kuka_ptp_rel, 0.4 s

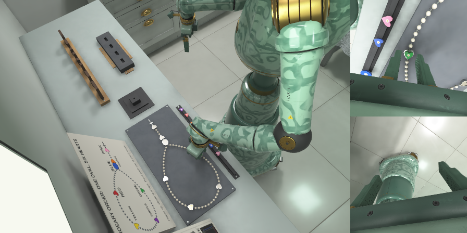R joints 6 -1 -8 84 34 -108 43, 365 -191 960, 0 0 -100, 0 -100 0, 110. L joints -18 34 -13 93 51 -79 9, 217 361 906, 0 -1 -100, 45 89 -1, 28. Torso joints 628. Base. Camera 146 757 1895, 18 -47 -86, -97 -21 -9

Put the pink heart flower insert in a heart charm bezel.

R: PTP_REL {A1 0.02, A2 0.03, A3 -0.02, A4 -0.09, A5 -0.01, A6 0.10, A7 -0.03}
L: PTP_REL {A1 -2.08, A2 7.06, A3 -6.55, A4 5.34, A5 0.46, A6 3.21, A7 -22.21}
